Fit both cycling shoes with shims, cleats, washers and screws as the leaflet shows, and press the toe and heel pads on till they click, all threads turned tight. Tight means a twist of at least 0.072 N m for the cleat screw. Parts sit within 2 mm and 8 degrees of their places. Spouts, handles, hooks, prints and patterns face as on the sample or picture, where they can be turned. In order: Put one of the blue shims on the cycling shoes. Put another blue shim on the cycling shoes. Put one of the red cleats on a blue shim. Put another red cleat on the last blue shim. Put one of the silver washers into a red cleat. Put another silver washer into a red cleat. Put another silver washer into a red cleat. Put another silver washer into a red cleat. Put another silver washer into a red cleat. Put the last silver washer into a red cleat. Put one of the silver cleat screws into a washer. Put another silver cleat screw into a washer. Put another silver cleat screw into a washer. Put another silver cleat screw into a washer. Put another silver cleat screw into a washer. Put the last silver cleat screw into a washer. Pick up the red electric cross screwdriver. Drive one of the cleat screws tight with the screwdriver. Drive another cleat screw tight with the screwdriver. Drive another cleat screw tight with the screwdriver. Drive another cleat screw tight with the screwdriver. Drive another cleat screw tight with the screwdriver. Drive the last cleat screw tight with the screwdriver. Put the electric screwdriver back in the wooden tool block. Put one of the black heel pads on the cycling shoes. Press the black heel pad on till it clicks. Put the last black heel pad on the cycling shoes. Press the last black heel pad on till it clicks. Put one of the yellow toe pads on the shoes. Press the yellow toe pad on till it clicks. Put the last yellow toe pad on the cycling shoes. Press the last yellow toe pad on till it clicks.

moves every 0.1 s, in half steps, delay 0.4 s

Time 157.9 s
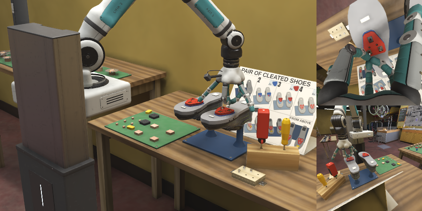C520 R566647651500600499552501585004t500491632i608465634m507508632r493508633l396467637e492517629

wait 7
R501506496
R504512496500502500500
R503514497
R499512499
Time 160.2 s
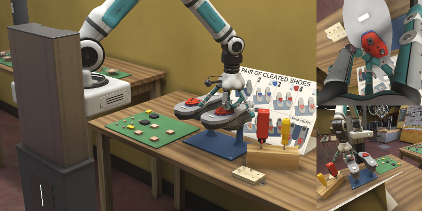C520 R567652651500600500553500585004t500491632i608465634m507508632r493508633l396467637e495520630

Rt500499500m501501500r499501500
Rt500496500i502499498m502503500r498503500l496499497
Rt500495500i504499497m501503500l494498495
Ri504498496m501503500r499503500l493497494
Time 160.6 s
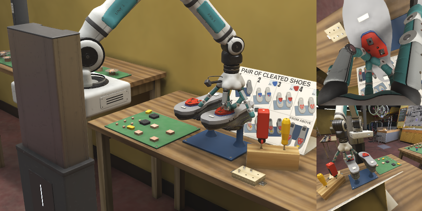C520 R567652651500600500553500585005t500490632i608465634m507508632r493508633l396467637e495520630

Rl495498495
Ri502499498l496499497
Ri504499496l498499498
hold
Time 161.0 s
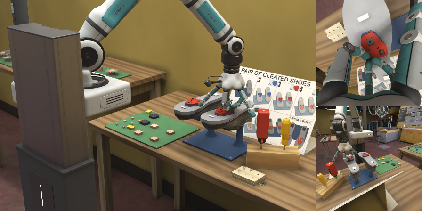C520 R567652651500600500553500585012t500486632i610465632m509511632r491511633l392465634e495520630

Ri503499497
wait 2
R499486499t500498500m501502500r499501499
R499472496
R504452482500502500500r499501500
R511440463500508500500
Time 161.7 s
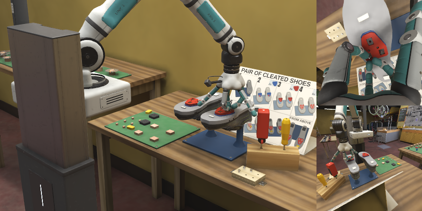C520 R567652651500600500553500585014t500485632i611464631m509512632r491512633l388463629e495520630

R524446439500520500500
R531462421500530500500
R537478412500534500500
R537488409500536500500
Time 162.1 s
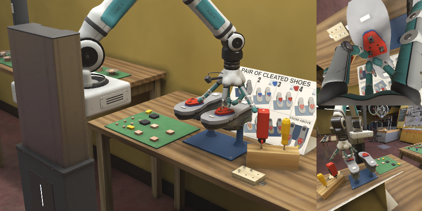C520 R567647649500600500553500585017t500483632i612464630m510513632r490513632l388463629e493517629

R537498409500538500500
R535506411500538500500
R534518415500536500500
R531534421500536500500
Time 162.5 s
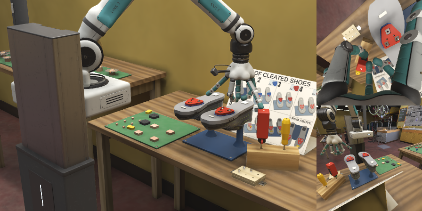C520 R575638632500600500571500570017t500483632i612464630m510514632r490513632l388463629e493516620

R522556438499536499500
R514574458499536499500
R503586486499536499500
R494592506499538499500
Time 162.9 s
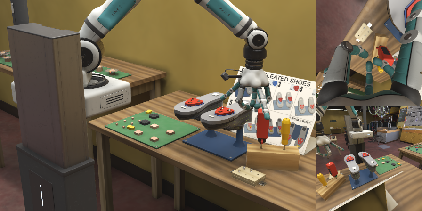C520 R582641613500600501588500548017t500483632i612464630m510514632r490513632l388463629e499522612

R489592517499538499500
R489592520500536500500
R490592518500532500500
R490590516500526500500
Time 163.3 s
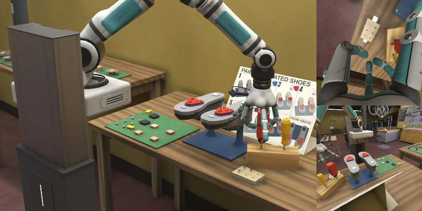C520 R585657606500600500597500523017t500483632i612464630m510514632r490513632l388463629e508531610

R493572510500516497500
R494552506
R497530503
R496514501500500500500
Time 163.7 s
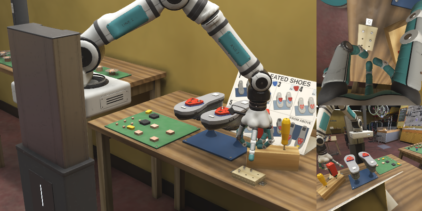C520 R584675609499600500600501500017t500483632i612464630m510514632r490513632l388463629e513539611

R497502500
hold
hold
hold
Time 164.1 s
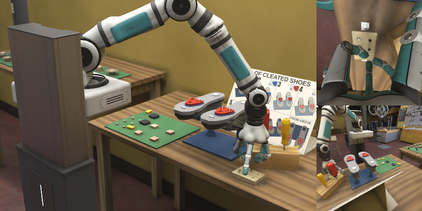C520 R583688611500600500600500492017t500483632i612464630m510514632r490513632l388463629e518547612

hold
R499496501
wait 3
R497498500
hold
hold
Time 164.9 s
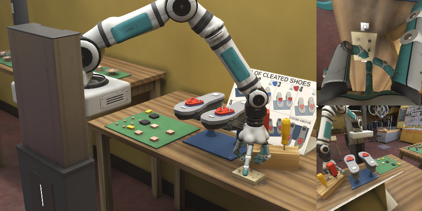C520 R583688611500600500600500492017t500483632i612464630m510514632r490513632l388463629e518547612

R497508500
R496520499
R496530499
R499534499
R499528499
R497518500
R499506501
R497502500
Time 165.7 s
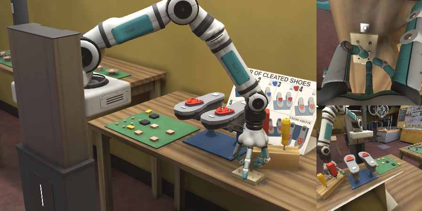C520 R583692611500600500600500492017t500483632i612464630m510514632r490513632l388463629e519550612

hold
Rt500501500i501500499m499499500r501499500
Rt500505500m497496500r503496500
hold
